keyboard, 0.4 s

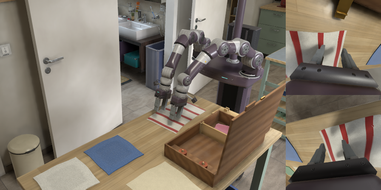R 102 888 1478, -19 96 -19, 70 27 66, 54. L 186 891 1393, -20 96 -19, -70 -27 -66, 54. Base. Camera 953, 0 47 88, 100 0 0

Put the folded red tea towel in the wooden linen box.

R> d44 r12 w55 i7 q1 l7 z26 L> d43 r12 w57 i7 q1 l7 z26
